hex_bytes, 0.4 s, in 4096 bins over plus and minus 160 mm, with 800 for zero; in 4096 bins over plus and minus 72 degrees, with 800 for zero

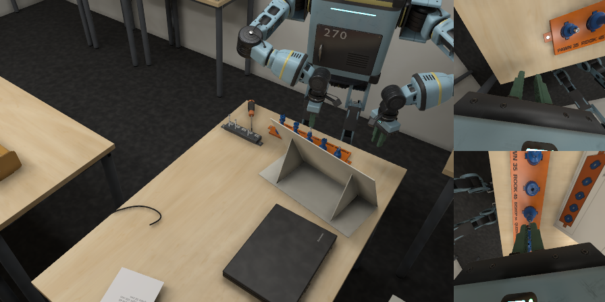R 355 1035 1263, 1 100 0, -34 0 -94, 8. L 592 1033 1148, 0 100 1, -39 -1 92, 21. Base. Camera 1898, 0 69 73, 100 0 0

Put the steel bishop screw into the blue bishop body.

8057FD949800800800FFF800800800800800800CF0800800800
